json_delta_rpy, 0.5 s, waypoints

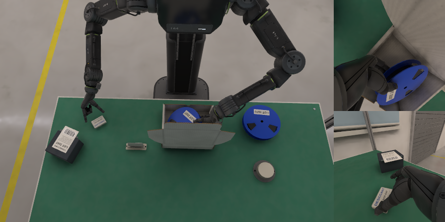R 419 -449 55, 60 42 -68, 58 -82 0, 57, tips 13 -8 104, 13 87 105, 5 37 63, -8 34 56, -18 33 50. L 455 57 91, -1 -90 -44, -9 -44 89, 20, tips 12 -20 105, 17 -54 105, 3 -53 105, -10 -53 102, -24 -51 92. Base. Camera 891 -56 1194, -41 -3 -91, -4 100 -1

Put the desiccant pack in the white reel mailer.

{"right": {"position": {"x": 6.0, "y": 5.4, "z": -25.1}, "thumb": {"thumb_x": -0.2, "thumb_y": 0.0, "thumb_z": 0.0}, "index": {"index_x": 0.0, "index_y": 0.0, "index_z": 0.2}, "middle": {"middle_x": 0.6, "middle_y": 0.4, "middle_z": 0.5}, "ring": {"ring_x": 0.5, "ring_y": -0.6, "ring_z": -0.1}, "little": {"little_x": 0.2, "little_y": 0.0, "little_z": -0.1}}, "left": {"position": {"x": -0.4, "y": 2.7, "z": -16.8}, "rotation": {"roll": 7.8, "pitch": 0.0, "yaw": 0.0}, "grip": 0.34, "thumb": {"thumb_x": 0.4, "thumb_y": 3.7, "thumb_z": 0.0}, "index": {"index_x": -1.6, "index_y": -5.4, "index_z": 0.1}, "middle": {"middle_x": -0.2, "middle_y": -4.9, "middle_z": 0.2}, "ring": {"ring_x": 0.0, "ring_y": -4.9, "ring_z": 0.1}, "little": {"little_x": 0.1, "little_y": -3.8, "little_z": 0.1}}}
